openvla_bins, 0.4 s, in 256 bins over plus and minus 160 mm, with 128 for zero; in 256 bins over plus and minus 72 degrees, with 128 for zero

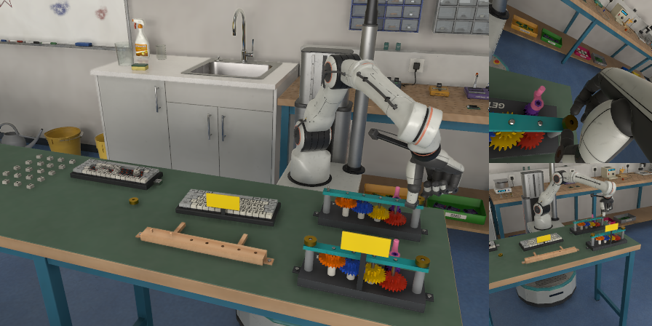R 463 107 1133, 1 91 41, 72 -29 63, 17, tips 25 40 155, 24 94 157, 9 62 105, -14 57 94, -30 55 84. Base. Camera 1513, 0 -91 -41

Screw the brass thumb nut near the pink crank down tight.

128 128 128 128 128 128 0 128 132 126 129 122 126 128 128 125 128 128 126 128 128 127 128 128 128
